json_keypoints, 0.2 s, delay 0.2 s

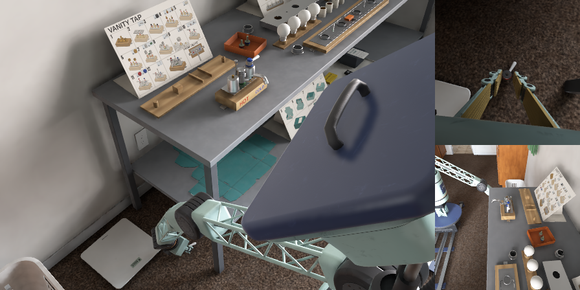R 920 -198 44, 16 -44 -88, -98 -15 -10, 35. Base. Camera -39 521 1842, 50 -52 -69, -75 -66 -5
{"arm": {"points": [901.3, -145.3, 149.9, 947.7, -194.0, 46.8, 893.1, -202.3, 41.0]}, "base": [0.0, 0.0, 0.000]}

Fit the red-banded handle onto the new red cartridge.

{"arm": {"points": [902.1, -147.6, 143.9, 948.4, -196.3, 40.7, 893.9, -204.6, 35.0]}}
